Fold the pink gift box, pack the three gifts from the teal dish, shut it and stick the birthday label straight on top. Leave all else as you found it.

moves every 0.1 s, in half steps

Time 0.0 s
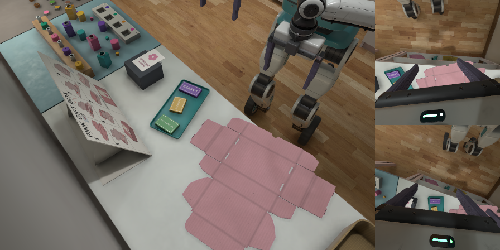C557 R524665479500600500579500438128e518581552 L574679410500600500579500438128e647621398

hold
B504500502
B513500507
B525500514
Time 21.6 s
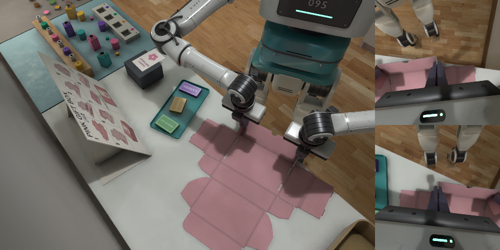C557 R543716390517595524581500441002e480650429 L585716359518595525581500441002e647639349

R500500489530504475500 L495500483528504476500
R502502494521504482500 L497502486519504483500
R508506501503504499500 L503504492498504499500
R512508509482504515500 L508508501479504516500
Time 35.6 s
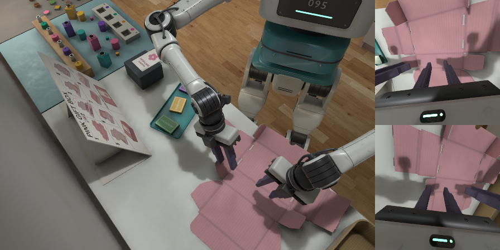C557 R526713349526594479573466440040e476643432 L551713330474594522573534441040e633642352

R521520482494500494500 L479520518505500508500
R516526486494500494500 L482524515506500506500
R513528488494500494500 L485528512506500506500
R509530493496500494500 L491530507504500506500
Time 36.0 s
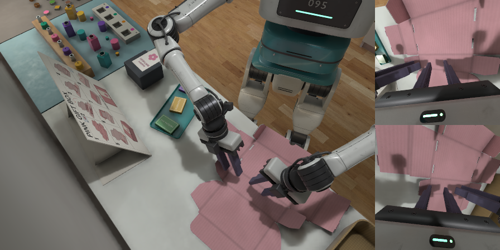C557 R530718346531592475571460442040e478648431 L546718333469591526571540442040e632647353

R506526494497500497500 L494528504
R503516497497500497500 L497516503501500503500
R500506500498500499500 L499506502
hold
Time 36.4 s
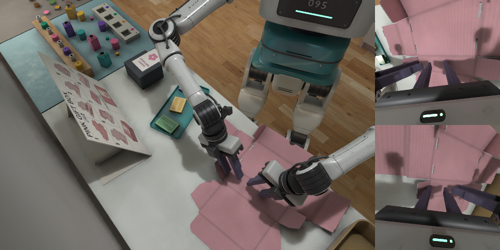C557 R531722345533590473570457443040e478650432 L546722334467590527570543443040e631649354

hold
R496488505505500504500 L506488496496500494500
R490476511509500510500 L512476490491500488500
R481472518515500518500 L521472482485500482500
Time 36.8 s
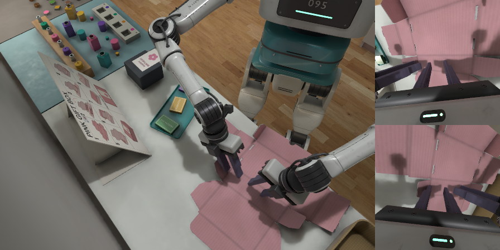C557 R529719347529592476572462441040e478648431 L547719333471593524572538442040e631647353

R470478525521500525500 L528476476480500478500
R465486528521500525500 L534486470479500475500
R463498531520500522500 L538498467481500476500
R466504528517500519500 L534504472483500481500
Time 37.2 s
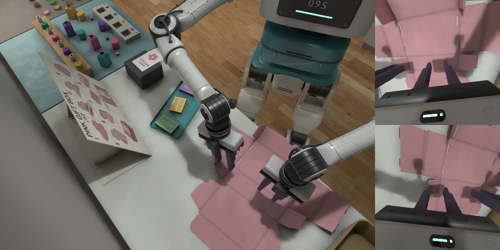C557 R522716353512599490576484437040e480642426 L554716326488599510577516438040e629640352

R474504520512500515500 L525504477488500487500
R485502512 L515502488494500494500
R496500505 L503500497499500497500
L500500500
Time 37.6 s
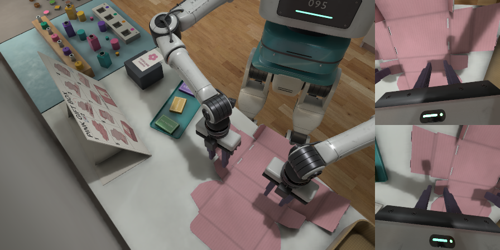C557 R518717356505600495577492437040e480640425 L558717324495600505577507437040e629639352

hold
hold
hold
L513502488
R502500501501502498500 L526502475501502503500
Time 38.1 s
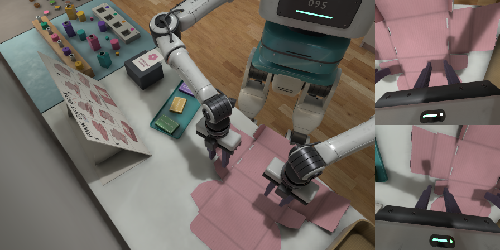C557 R518717356506600495577492437040e480640425 L559717323495600505577507437040e629639352

R506500502499504497500 L535502468503504503500
R505498504497504497500 L539502463503504503500
R503498503497502497500 L540502461
R503498503499502497500 L539502463501502503500
